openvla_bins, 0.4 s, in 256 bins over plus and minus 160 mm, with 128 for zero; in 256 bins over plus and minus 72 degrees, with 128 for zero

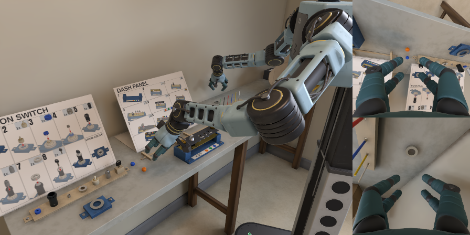R 270 -196 1613, 17 50 85, -96 -13 26, 42, tips 18 -29 131, 19 29 131, -19 29 131, -19 -29 131. L -73 120 904, -47 63 62, -53 37 -76, 31, tips 18 24 131, 19 -24 131, -19 -24 131, -19 24 131. Base. Camera 1454, 1 -90 -44

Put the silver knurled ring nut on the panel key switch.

128 129 129 128 128 128 96 128 128 128 128 128 128 128 128 128 128 128 128 128 128 128 128 128 128 72 128 128 128 128 128 128 128 128 128 128 128 128 128 128 128
